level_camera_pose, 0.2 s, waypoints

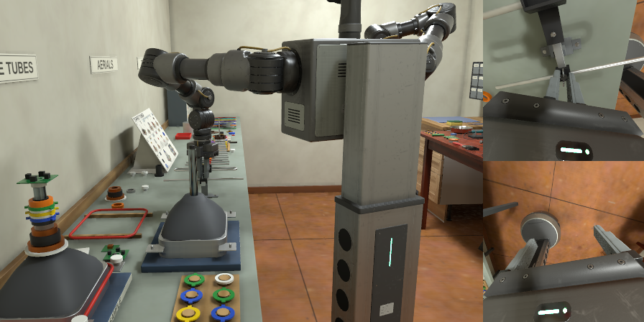R 516 204 1732, 0 100 0, 88 -1 47, 110. L -149 417 1560, 0 100 -1, 91 0 -41, 15. Base. Camera 516, 0 23 97, 100 2 0
R629551683500600500588499547110 L463604640500600499591500459015 B500500500

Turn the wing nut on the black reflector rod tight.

L463604640500600500591500460026
